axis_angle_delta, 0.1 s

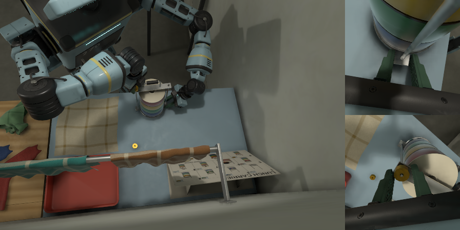R 378 -21 238, 0 1 -100, -19 98 1, 32. L 462 108 20, -36 -54 -77, -84 55 0, 28. Base. Camera 762 -284 1106, -20 32 -93, 69 72 10

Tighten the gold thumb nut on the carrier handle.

right rotation: 0.00 0.00 1.00 26.5
left position: 0.0 0.0 0.0; rotation: 0.99 0.02 -0.16 0.1; gripper: 0.1
base: 0.0 0.0 0.0
